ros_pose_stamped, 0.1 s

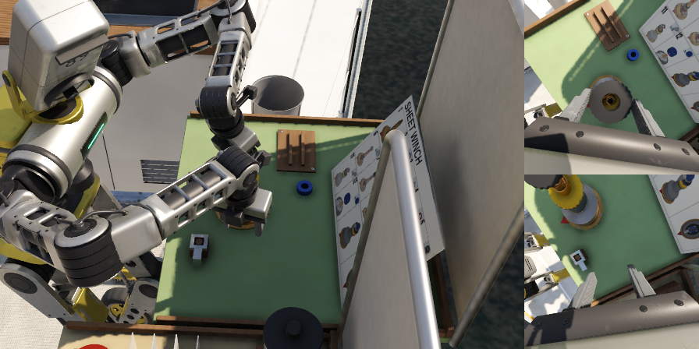R 442 -70 183, 1 17 -98, 100 -6 0, 56. L 393 120 180, 19 29 -94, 84 -55 0, 73. Base. Camera 637 -815 1184, -14 66 -74, 97 25 3
right_pose: {position: {x: 0.4424, y: -0.0697, z: 0.1831}, orientation: {x: -0.724, y: -0.684, z: -0.066, w: 0.059}}
right_gripper: {position: 0.0557}
left_pose: {position: {x: 0.3930, y: 0.1202, z: 0.1800}, orientation: {x: -0.866, y: -0.468, z: -0.153, w: 0.083}}
left_gripper: {position: 0.0729}
base: {forward: 0.0000, left: 0.0000, turn_left: 0.000}

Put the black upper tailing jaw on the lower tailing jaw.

right_pose: {position: {x: 0.4423, y: -0.0697, z: 0.1830}, orientation: {x: -0.724, y: -0.684, z: -0.066, w: 0.059}}
left_pose: {position: {x: 0.3927, y: 0.1202, z: 0.1787}, orientation: {x: -0.866, y: -0.468, z: -0.153, w: 0.083}}
left_gripper: {position: 0.0630}
base: {forward: -0.0002, left: 0.0000, turn_left: 0.000}
